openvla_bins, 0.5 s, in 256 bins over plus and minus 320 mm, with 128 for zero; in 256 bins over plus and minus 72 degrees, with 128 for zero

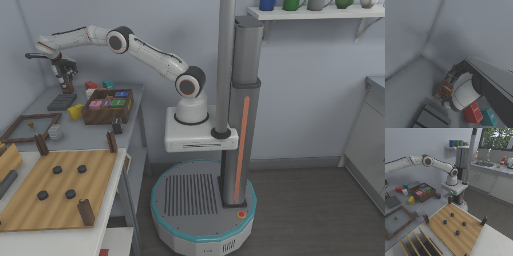R -737 -263 1494, 2 83 56, -10 -55 83, 48, tips 21 33 176, 34 102 178, 9 102 177, -14 57 91, -30 56 82. Base. Camera 1441, -1 -83 -55

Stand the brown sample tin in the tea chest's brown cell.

135 118 116 128 137 134 61 128 128 128 128 127 128 128 127 128 128 128 125 128 129 126 128 128 128
